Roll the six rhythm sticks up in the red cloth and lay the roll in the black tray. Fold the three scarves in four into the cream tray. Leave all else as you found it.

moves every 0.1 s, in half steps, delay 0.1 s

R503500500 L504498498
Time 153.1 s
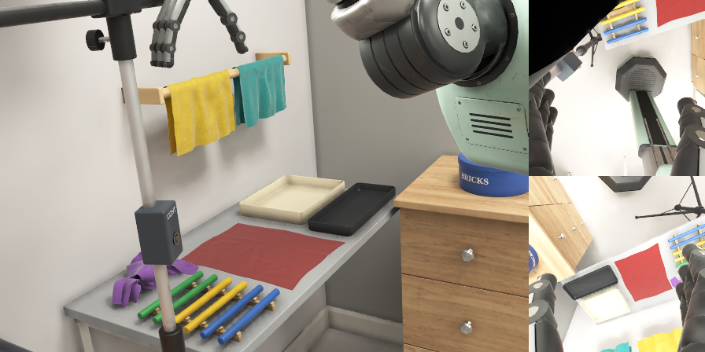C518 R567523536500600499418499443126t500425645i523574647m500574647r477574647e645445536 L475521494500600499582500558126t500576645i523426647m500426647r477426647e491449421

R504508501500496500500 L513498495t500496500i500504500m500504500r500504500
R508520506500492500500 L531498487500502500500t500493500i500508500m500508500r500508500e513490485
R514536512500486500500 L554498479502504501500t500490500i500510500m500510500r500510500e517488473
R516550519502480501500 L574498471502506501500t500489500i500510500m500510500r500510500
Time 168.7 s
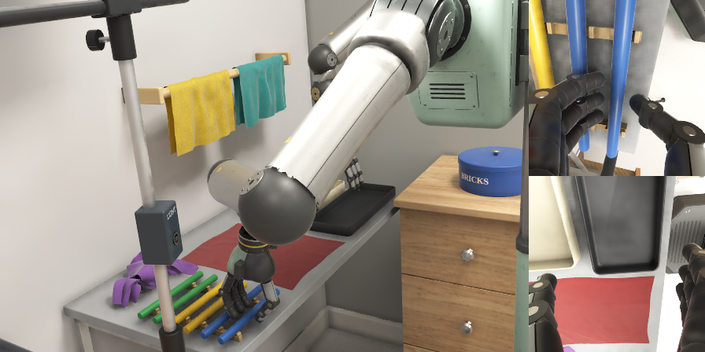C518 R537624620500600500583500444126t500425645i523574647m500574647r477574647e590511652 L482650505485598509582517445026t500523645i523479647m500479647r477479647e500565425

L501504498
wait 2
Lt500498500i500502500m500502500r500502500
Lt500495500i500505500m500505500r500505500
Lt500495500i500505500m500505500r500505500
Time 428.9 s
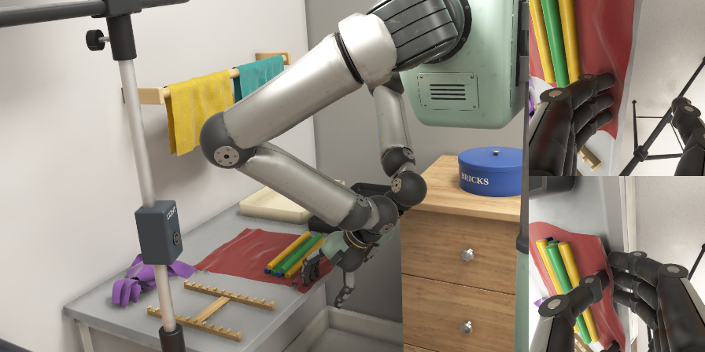C518 R541656575446576536563564457001t500485646i523501642m500504643r477501642e577565630 L518656541446576536564565458062t500569645i523489647m500489647r477489647e482559496

hold
hold
hold
L502498497
L501494498
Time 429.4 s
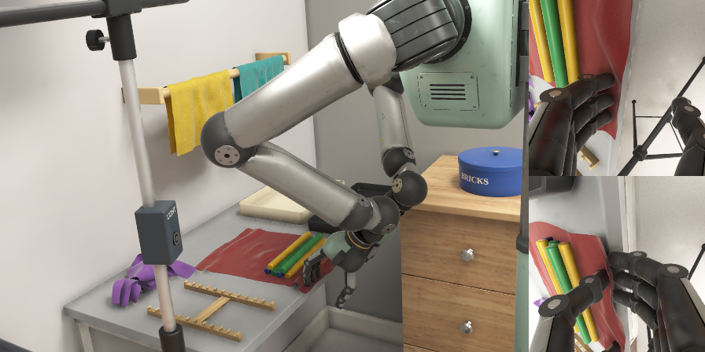C518 R542656575446576536563564457001t500485646i523501642m500504643r477501642e577565630 L519655540446576536564565458062t500569645i523489647m500489647r477489647e482559496

L500490500
L500488500
L496492502e492496477
L491496506
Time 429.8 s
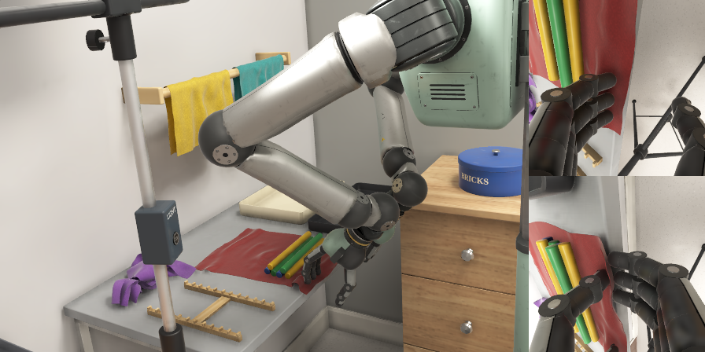C518 R542656575446576536563564457001t500485646i523501642m500504643r477501642e577565630 L518654540446576536563565457062t500569645i523490647m500490647r477490647e481558495

L488498506
L488500506
L495502504
L500506500
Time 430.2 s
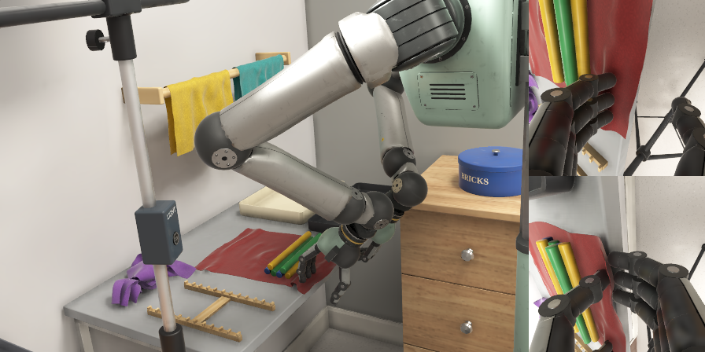C518 R542656575446576536564564457001t500485646i523501642m500504643r477501642e577565630 L516654542446576536564564458062t500569645i523490647m500490647r477490647e480558490

L502508501
L502508501
hold
L501502498
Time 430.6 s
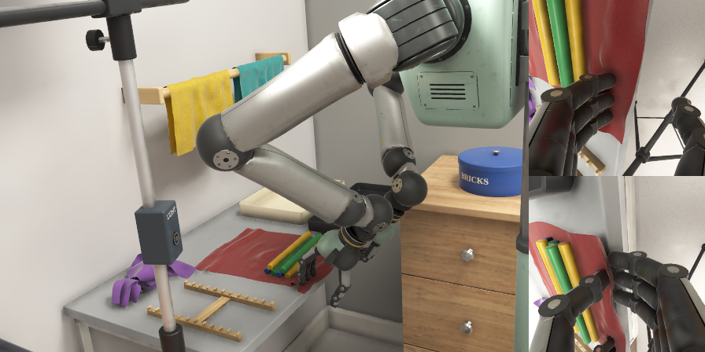C518 R542656575446576536563564457001t500485646i523501642m500504643r477501642e577565630 L516655542446576536564565458062t500569645i523490647m500490647r477490647e481559491

hold
hold
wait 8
L502502497
L506502495
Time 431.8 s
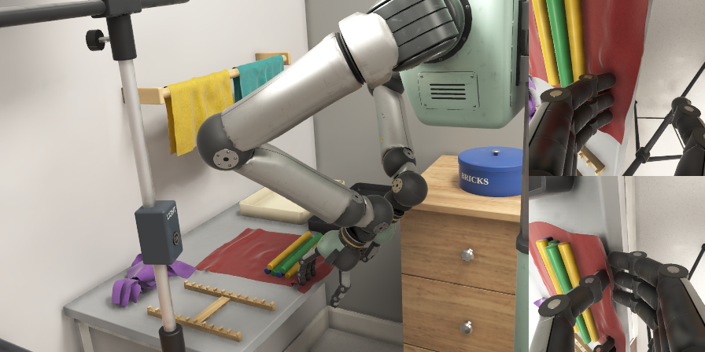C518 R542656575446576536563564457001t500485646i523501642m500504643r477501642e577565630 L516656542446576536563565458062t500569645i523490647m500490647r477489647e481559492

L510500492
L511500491
L510502492
L512502494
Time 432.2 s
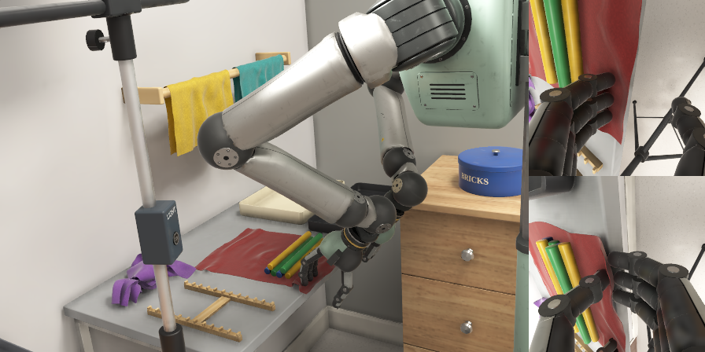C518 R542656575446576536563564457001t500485646i523501642m500504643r477501642e577565630 L517656541446576536563565458062t500569645i523489647m500489647r477489647e481559493

L510500492
L509500494
hold
hold
